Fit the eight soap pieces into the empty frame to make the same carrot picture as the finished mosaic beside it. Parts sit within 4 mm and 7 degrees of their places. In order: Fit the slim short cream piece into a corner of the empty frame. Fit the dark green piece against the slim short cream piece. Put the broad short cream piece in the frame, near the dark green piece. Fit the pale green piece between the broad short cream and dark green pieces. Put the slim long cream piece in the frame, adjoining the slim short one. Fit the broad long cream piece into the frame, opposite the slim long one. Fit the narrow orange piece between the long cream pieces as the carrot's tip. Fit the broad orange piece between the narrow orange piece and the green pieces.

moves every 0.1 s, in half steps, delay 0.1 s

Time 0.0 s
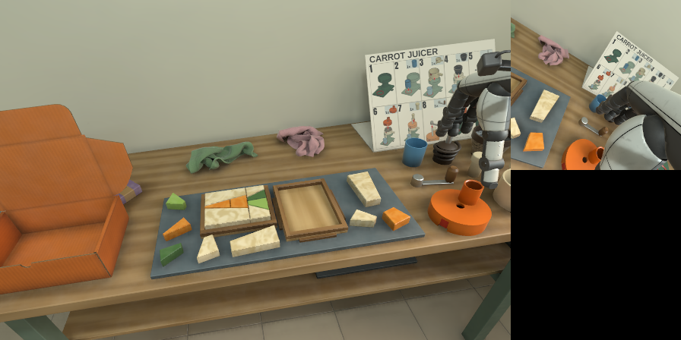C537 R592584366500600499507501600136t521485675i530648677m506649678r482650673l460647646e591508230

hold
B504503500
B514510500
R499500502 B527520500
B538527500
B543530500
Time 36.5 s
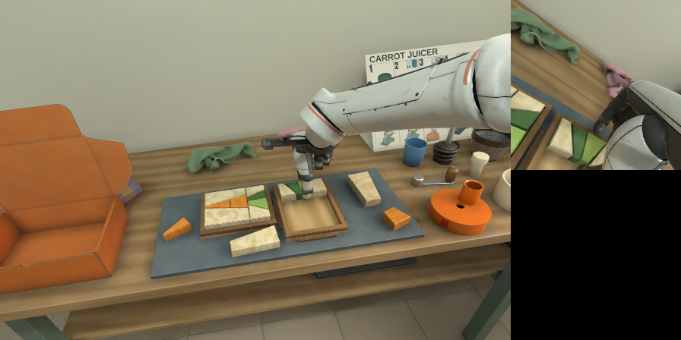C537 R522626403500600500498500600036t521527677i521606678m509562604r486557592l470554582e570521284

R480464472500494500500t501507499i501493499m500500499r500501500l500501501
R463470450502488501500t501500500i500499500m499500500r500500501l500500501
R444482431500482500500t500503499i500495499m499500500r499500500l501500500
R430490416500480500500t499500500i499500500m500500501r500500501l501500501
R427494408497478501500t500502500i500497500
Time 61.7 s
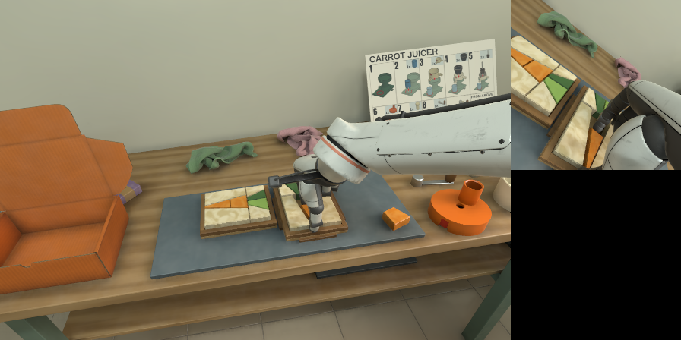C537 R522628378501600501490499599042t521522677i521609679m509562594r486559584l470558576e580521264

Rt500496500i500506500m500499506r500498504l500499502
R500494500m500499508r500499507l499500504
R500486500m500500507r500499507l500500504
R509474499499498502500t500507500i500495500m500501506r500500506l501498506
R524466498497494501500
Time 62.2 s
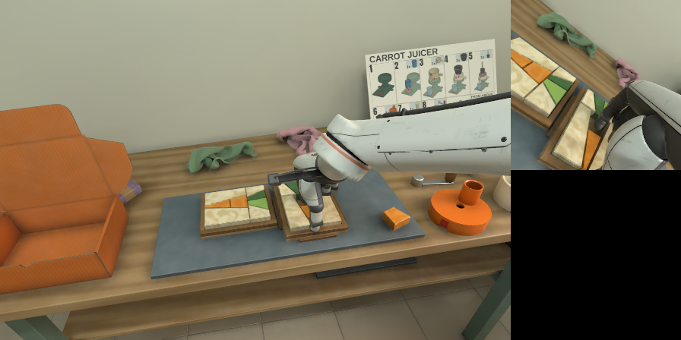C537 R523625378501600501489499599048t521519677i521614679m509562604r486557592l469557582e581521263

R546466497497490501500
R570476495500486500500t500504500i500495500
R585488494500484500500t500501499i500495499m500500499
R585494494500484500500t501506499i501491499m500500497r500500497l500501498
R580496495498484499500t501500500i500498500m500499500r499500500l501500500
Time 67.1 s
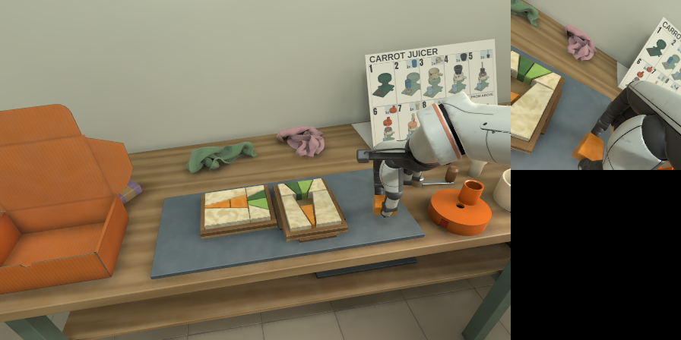C537 R563621377500600500513500599023t521535677i522595678m509563593r486559583l469558575e579524246

R480494508500540500500
R473494510500550500500
R471494511500560500500
R468492512498564499500
R469494510497564501500
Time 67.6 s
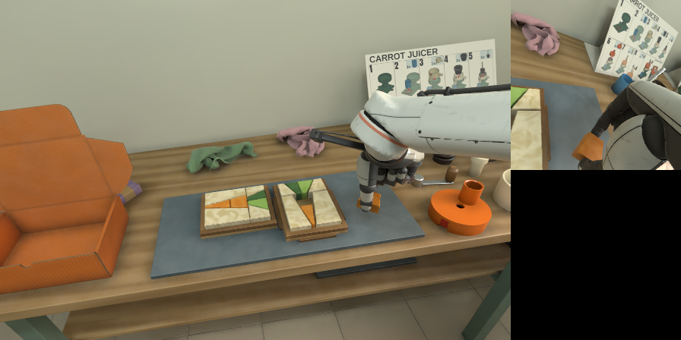C537 R556619379500600501561500579023t521535677i522595678m509563593r486559583l469558575e581521261

R467496509497566501500
R467498509498566499500
R466498511498566499500
R466500511497566501500
R469502510495566502500
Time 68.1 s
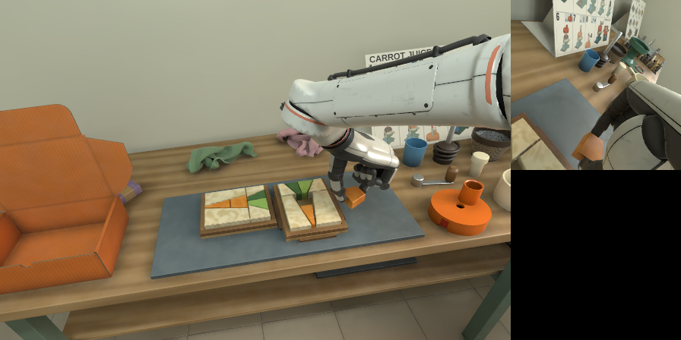C537 R546618383501600502596499529023t521535677i522595678m509563593r486559583l469558575e568521284

R469502508495566502500
R469504508497566501500
R469504510497566501500
R469504510497564503500
R469504510497564503500
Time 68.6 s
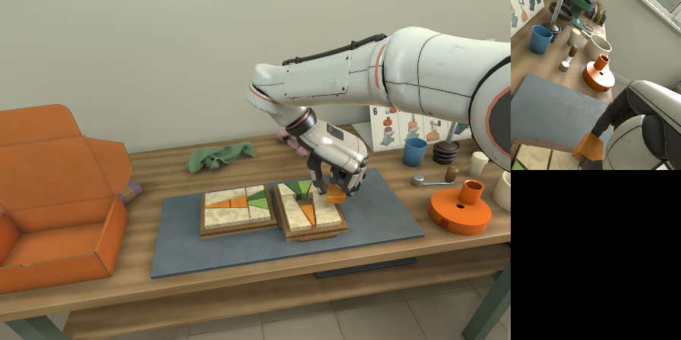C537 R538618385501600501596499473023t521535677i522595678m509563593r486559583l469558575e558527301

R469504508499566504500
R469504508499566504500
R469504508499564504500
R469506510499564504500
R469506510498566506500
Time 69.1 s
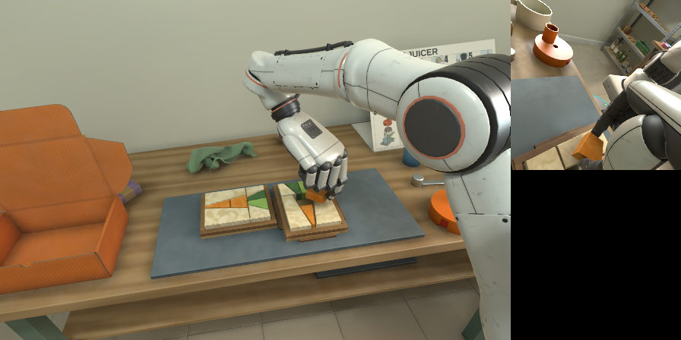C537 R529619388502600501563499423023t521535677i522595678m509563593r486559583l469558575e551537318

R471504509498564506500
R474504508501556504500
R478504507501548504500
R485502505501534504500
R492502504500518506500
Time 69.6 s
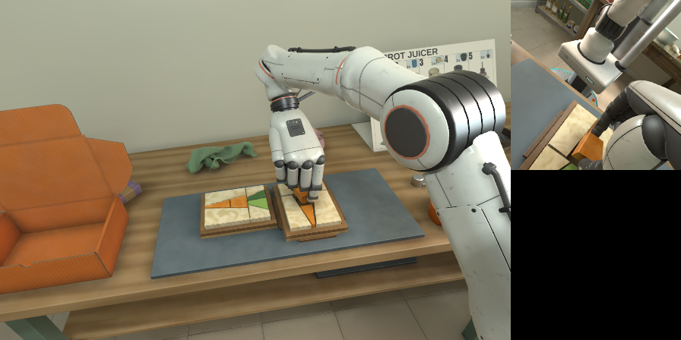C537 R522621390502600500517500401023t521535677i522595678m509563593r486559583l469558575e551544328

R498500499501508504500
R501498498
hold
hold
R506504500499500508500
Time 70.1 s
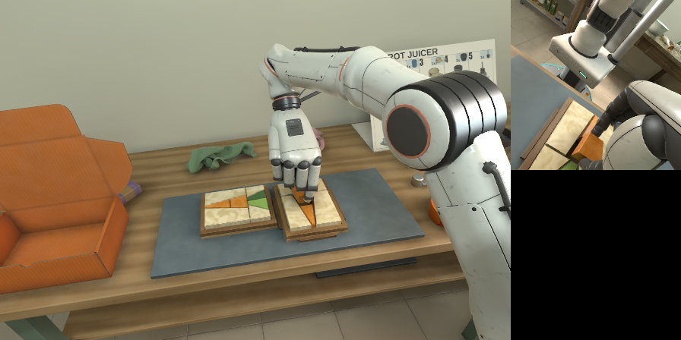C537 R521621391501600500511500401023t521535677i522595678m509563593r486559583l469558575e552544328

R510508501498500512500
R508510501499500510500
R504508499
R501508496500500500500
R501508496t501504499i500497499
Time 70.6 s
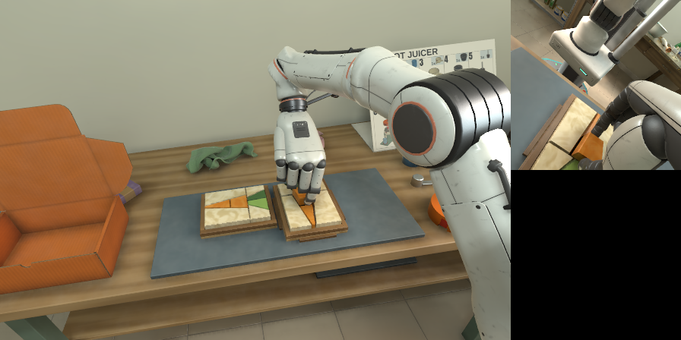C537 R522624391494600499511500401023t521535677i522595678m509563593r486559583l469558575e554544329

Rt500501500i500499500
R503500499t500499500i500501500
Rt500499500i500501500
Rt500498500i500502500
Rt500498500i500503500
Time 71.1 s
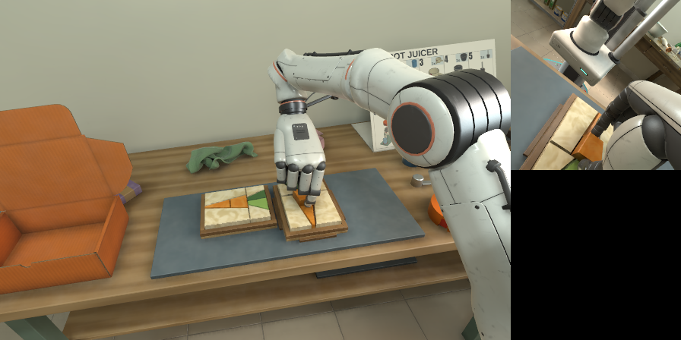C537 R522625391495600499511499401025t521533677i521597678m509563593r486559583l469558575e553544329

Rt500494500i500508500m500500502r500499502l500499502
Rt500496500i500509500m500499506r500498506
Rt500498500i500508500m499500508r500498507l500499502
Rm499500508r500499506l500499502
Rm500500506l500500502
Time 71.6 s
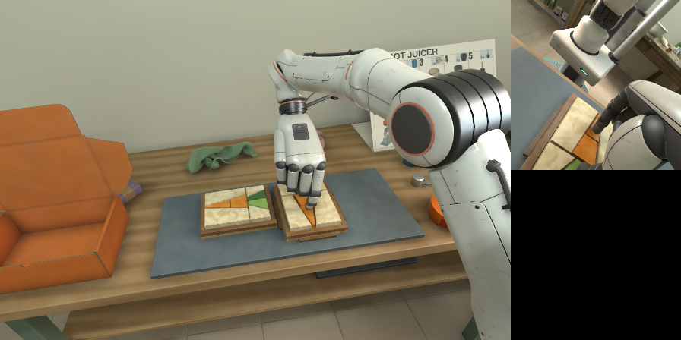C537 R522625391495600499511499401034t521529677i521605678m509562600r486557589l469557577e553544329

Rm500500503r500500503l500500502
Rm500500502r500500503l501500502
Ri500499500l501500502
Rl500500502
Ri499498500l500500502
Rl500500502
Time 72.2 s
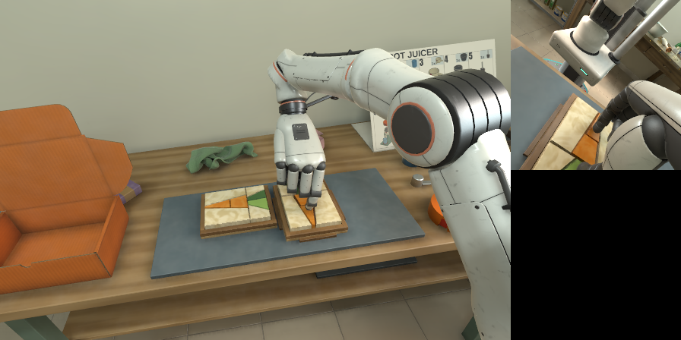C537 R522625391495600499511499401034t521529677i521606678m509562605r486557594l469557581e553544329

Ri500497500l501500502
hold
Rl500499501
Ri500498500l500499501
Ri500498500
Rl501499501
R503494497i500498500
R503486497
R508472494501504496500t500494500i500505500
R519458490501512492500t500493500i500508500
